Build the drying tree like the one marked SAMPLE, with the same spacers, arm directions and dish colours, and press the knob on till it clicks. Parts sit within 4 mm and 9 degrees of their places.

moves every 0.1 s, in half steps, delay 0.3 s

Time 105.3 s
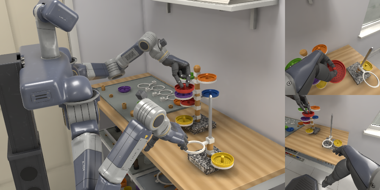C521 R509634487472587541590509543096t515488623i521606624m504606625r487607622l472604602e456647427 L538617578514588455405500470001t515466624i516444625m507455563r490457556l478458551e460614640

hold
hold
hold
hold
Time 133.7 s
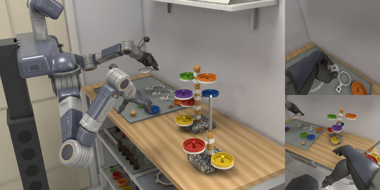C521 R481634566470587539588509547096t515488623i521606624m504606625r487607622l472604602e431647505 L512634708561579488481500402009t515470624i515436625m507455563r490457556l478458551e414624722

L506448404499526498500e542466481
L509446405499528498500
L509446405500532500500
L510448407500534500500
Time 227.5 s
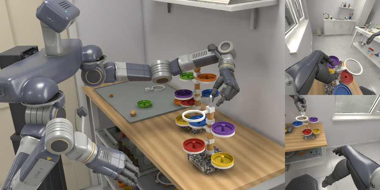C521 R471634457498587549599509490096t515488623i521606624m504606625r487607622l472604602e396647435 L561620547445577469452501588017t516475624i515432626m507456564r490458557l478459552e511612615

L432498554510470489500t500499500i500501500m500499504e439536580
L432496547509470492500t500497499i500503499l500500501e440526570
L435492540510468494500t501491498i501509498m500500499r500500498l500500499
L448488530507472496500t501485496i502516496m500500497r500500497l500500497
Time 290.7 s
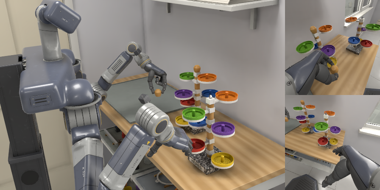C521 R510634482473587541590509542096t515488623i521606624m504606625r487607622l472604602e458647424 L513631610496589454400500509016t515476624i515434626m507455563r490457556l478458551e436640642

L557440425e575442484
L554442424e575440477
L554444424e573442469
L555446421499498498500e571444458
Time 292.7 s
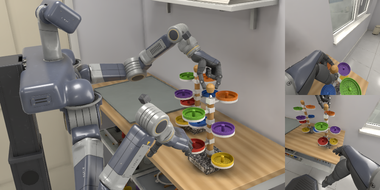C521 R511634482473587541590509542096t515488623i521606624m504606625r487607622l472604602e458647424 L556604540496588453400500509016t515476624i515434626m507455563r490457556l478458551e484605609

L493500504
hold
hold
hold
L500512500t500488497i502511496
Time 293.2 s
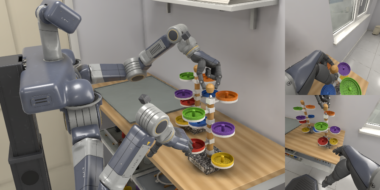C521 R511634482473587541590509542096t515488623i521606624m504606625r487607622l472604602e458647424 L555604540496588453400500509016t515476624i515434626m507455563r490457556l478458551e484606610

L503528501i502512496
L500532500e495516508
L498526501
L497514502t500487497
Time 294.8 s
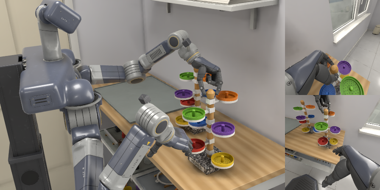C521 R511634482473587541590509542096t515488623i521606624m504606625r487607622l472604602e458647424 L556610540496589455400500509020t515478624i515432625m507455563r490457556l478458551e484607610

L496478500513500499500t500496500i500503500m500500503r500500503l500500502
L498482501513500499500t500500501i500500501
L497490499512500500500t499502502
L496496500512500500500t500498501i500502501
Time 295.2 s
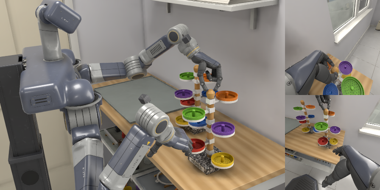C521 R510634482473587541590509542096t515488623i521606624m504606625r487607622l472604602e458647424 L556605540497593463400500509004t516468623i516441623m506456571r490459563l479461557e485601608

L496500500512500497500t500496500i500503500
L497498499512500497500t500494500i500504500
L496498498513500499500t500495500i500505500
L496500500513500499500t500495500i500504500
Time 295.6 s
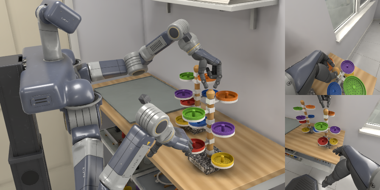C521 R511634482473587541590509542096t515488623i521606624m504606625r487607622l472604602e458647424 L556603540497596472400500509006t515469625i516439626m506457574r490460566l478461559e486597605

L496500500513500499500t500495500i501505500
L497500499513500499500t500495500i501505500
L497506499t500495500i501505500
L496514500t500494498i501506498r500500499
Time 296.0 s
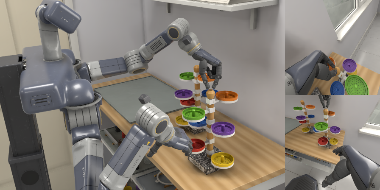C521 R511634482473587541590509542096t515488623i521606624m504606625r487607622l472604602e458647424 L556604540498598482400500509000t515462625i516444626m506457574r490460566l478461559e486594603

L497520502t501488496i502512496m500500497r500500497l501500498
L498526504t501490497i501509497
L499530503t501495499i500502499m500500497r500500497l501500497
L502538503t501486496i501511496m500500497r500500497
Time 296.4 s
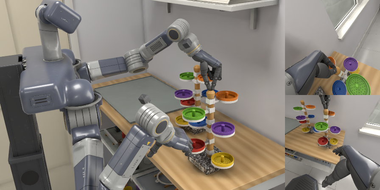C521 R510634482473587541590508542096t515488623i521606624m504606625r487607622l472604602e458647424 L556605540499599486400500509000t515459625i517449626m506457574r490460565l478461559e486594602

L502538503t501489497i501508497m500500497l500499498
L500538504r500499498
hold
hold
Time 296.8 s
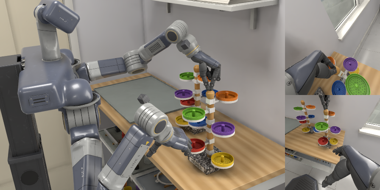C521 R510634482473587541590508542096t515488623i521606624m504606625r487607622l472604602e458647424 L555605540501599486400502509000t514461625i517450625m506457569r490460562l479461556e486595602

L500518504m500499500e499498503
L500498504
L500492504t501495498i500501499m500500501r500500501l500500501
L498490504t501508499i499486501m500500504r500501503l500501502
L495490503t501517499i498478502m500500506r500502504l500501504
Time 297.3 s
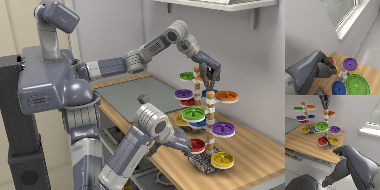C521 R510634482473587541590508542096t515488623i521606624m504606625r487607622l472604602e458647424 L556605540499599486400500509000t514461625i517451625m506456568r490459560l479460555e486593602

L494492501t500518500i498479500m500500505
Li499487499m500500502r500500502
L497502499
Lr500499501
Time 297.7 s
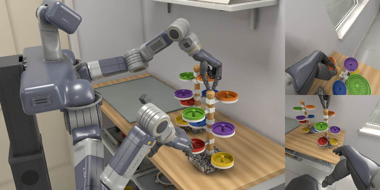C521 R511634482473587541590509542096t515488623i521606624m504606625r487607622l472604602e458647424 L556604540499599486400500509010t515471625i516436626m506456573r490461564l479461558e486592602

L497504502
hold
L497504502
L497508502
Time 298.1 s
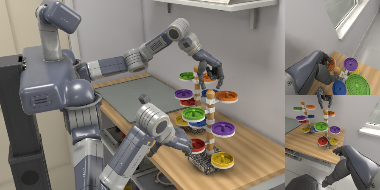C521 R511634482473587541590509542096t515488623i521606624m504606625r487607622l472604602e458647424 L556604540499599486400500509023t514480625i515427625m506456574r490460565l479461559e486593602

L497510502
L497512502
L497514502t501493499i500504500
L497518502
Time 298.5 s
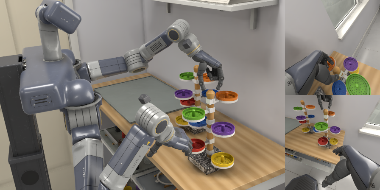C521 R511634482473587541590509542096t515488623i521606624m504606625r487607622l472604602e458647424 L556606540499599486400500509023t514480625i515427625m506456574r490460566l479461559e486594602

L497516502t500493499i500504500
L498510501t500501500i500504500
Li500505500
L498502501t500496499i500503499
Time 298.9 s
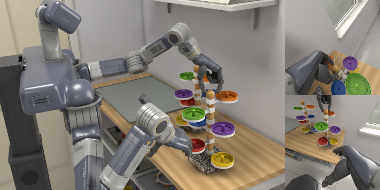C521 R511634482473587541590509542096t515488623i521606624m504606625r487607622l472604602e458647424 L556609540498599486400500509017t515475624i515430625m506456574r490460566l479461559e486596603

Lt500494499m500500497r500500498l500500498
Lt501493499i500502499r500500497
Lm500500497l501500497
L498496501i500503500m500500497r500499498l501499498
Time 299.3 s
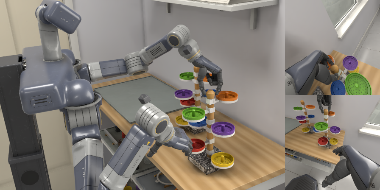C521 R511634482473587541590509542096t515488623i521606624m504606625r487607622l472604602e458647424 L556610540499599486400500509017t515476624i515433625m506456574r490460565l479461559e486597603

L498490501r500499498
L498486501
L497486499
L496490500
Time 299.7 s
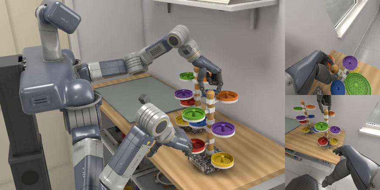C521 R510634482473587541590509542096t515488623i521606624m504606625r487607622l472604602e458647424 L556610540498599486400500509016t515475624i515432625m506456569r490459562l479460556e486597603

L497496502t500495499i500503499l500500499
Li500503499
hold
hold
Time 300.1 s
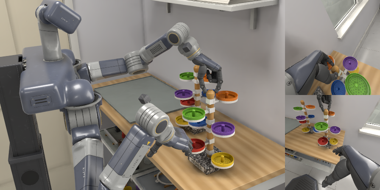C521 R510634482473587541590509542096t515488623i521606624m504606625r487607622l472604602e458647424 L556608540499599486400500509012t515472624i515434625m506456569r491459561l479460555e486596603

hold
hold
L499500503
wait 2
Li500501500
L498498501t500499500
L498496501t500501500i500499500
L497488502t500502500i500498500
L495466503t500503500i500496500
L489446502i500497500m500500501r500500501l500500501
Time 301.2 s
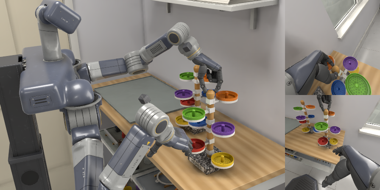C521 R510634482473587541590509542096t515488623i521606624m504606625r487607622l472604602e458647424 L556608540498599486400500509012t515473624i515435625m506456569r491459561l479460555e486595602

L466446502496500500500t500509500i500491500m500500502r500500502l500500502e494472509
L442456505491500501500t500505500i500495500m500500502r500501503
L431474510490500499500t500510500i500490500m500500504r500501503l500500502
L428492509488500500500t500504500i500496500
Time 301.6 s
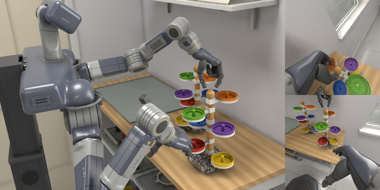C521 R511634482473587541590509542096t515488623i521606624m504606625r487607622l472604602e458647424 L555600540499599486400500509017t515476624i515431625m506456569r491459562l479460555e486590602

L428500509489500502500t500508500i500492500m500500503r499500502l500500502
L429500507489502502500t500503500i500497500e487520536
L429500507489502502500t500507500i500493500l500501501e486518535
L429500507489500502500t500503500i500497500
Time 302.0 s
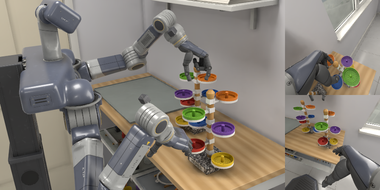C521 R510634482473587541590509542096t515488623i521606624m504606625r487607622l472604602e458647424 L540595541499598478400501508031t515485624i515422625m506456573r491460565l479460558e483594611

L433500509490500504500t500506500i500494500
L439500507490500504500t500502500i500498500l501500501
L454500505494500501500t500504500i500496500
L469500503496502500500
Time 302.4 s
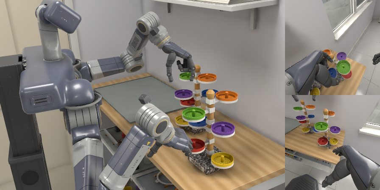C521 R510634482473587541590509542096t515488623i521606624m504606625r487607622l472604602e458647424 L525595542498596470400501509040t515491624i515415625m506456574r490460566l478461559e480598618

L485500502
hold
hold
hold
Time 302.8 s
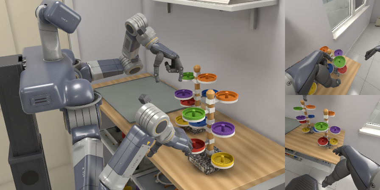C521 R511634482473587541590509542096t515488623i521606624m504606625r487607622l472604602e458647424 L517596543497594466400500509046t515495624i515411625m506456574r490460566l479461560e479601620

hold
L496496500
hold
hold
hold
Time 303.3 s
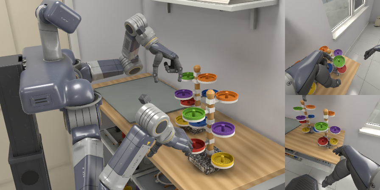C521 R511634482473587541590509542096t515488623i521606624m504606625r487607622l472604602e458647424 L517595543497594466400500509047t515495624i515411625m506456574r490460566l479461560e479600620

hold
hold
hold
hold
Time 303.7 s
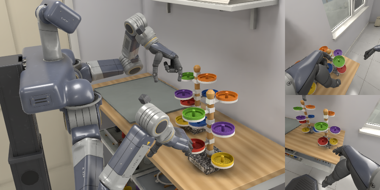C521 R511634482473587541590509542096t515488623i521606624m504606625r487607622l472604602e458647424 L517595543497594466400500509047t515495624i515411625m506456574r490460566l479461560e479600620

hold
hold
hold
hold
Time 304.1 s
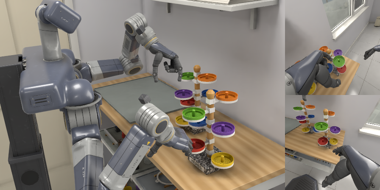C521 R511634482473587541590509542096t515488623i521606624m504606625r487607622l472604602e458647424 L517595543497594466400500509047t515495624i515411625m506456574r490460566l479461560e479600620

done
